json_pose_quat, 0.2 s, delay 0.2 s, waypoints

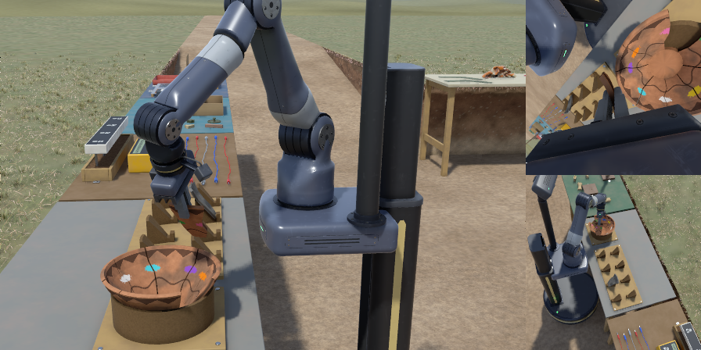R 349 243 211, -17 -41 -90, 34 83 -45, 8. Base. Camera 278 1383 623, -8 -96 -29, -100 8 0
{"arm": {"position": [0.349, 0.243, 0.211], "rotation": [0.042, -0.191, -0.955, 0.225], "gripper": 0.008}, "base": [0.000, 0.000, 0.000]}

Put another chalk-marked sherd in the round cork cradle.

{"arm": {"position": [0.345, 0.279, 0.213], "rotation": [0.018, -0.086, -0.970, 0.229], "gripper": 0.000}, "base": [0.000, -0.001, 0.001]}
